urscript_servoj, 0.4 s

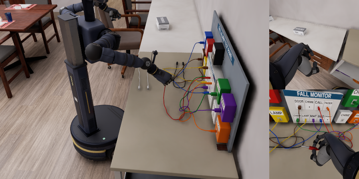R joints 72 145 -98 128 -113 25 -102, 228 -585 84, 46 23 -86, 39 -92 -4, 1, tips 16 34 106, 22 55 108, 6 45 63, -11 43 56, -22 42 51. L joints 106 88 -86 132 90 -60 62, 437 251 225, 4 -50 -87, -100 -7 0, 13, tips 17 -27 107, 17 -67 107, 6 -43 74, -10 -40 66, -21 -39 59. Torso joints 594. Base. Camera -724 -1508 941, 49 66 -57, 78 -62 -4
servoj([1.2557, 2.5287, -1.7104, 2.2319, -1.9706, 0.4281, -1.7801]) # right
rq_move(253) # right
set_thumb([0.016, 0.034, 0.106]) # right
set_index([0.022, 0.055, 0.108]) # right
set_middle([0.006, 0.045, 0.063]) # right
set_ring([-0.011, 0.043, 0.056]) # right
set_little([-0.022, 0.042, 0.051]) # right
servoj([1.8510, 1.5292, -1.5030, 2.2982, 1.5755, -1.0470, 1.0890]) # left
rq_move(220) # left
set_thumb([0.017, -0.027, 0.107]) # left
set_index([0.017, -0.067, 0.107]) # left
set_middle([0.006, -0.043, 0.074]) # left
set_ring([-0.010, -0.040, 0.066]) # left
set_little([-0.021, -0.039, 0.059]) # left
set_torso([0.594])
set_base([0.000, 0.000, 0.0000])

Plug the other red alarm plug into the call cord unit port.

servoj([1.3267, 2.1985, -1.4189, 2.2815, -2.0548, 1.1392, -1.1130]) # right
rq_move(255) # right
set_thumb([0.018, 0.046, 0.099]) # right
set_index([0.021, 0.043, 0.100]) # right
set_ring([-0.011, 0.043, 0.055]) # right
servoj([1.8476, 1.5314, -1.5058, 2.3005, 1.5713, -1.0424, 1.0893]) # left
set_little([-0.021, -0.038, 0.059]) # left
set_torso([0.596])
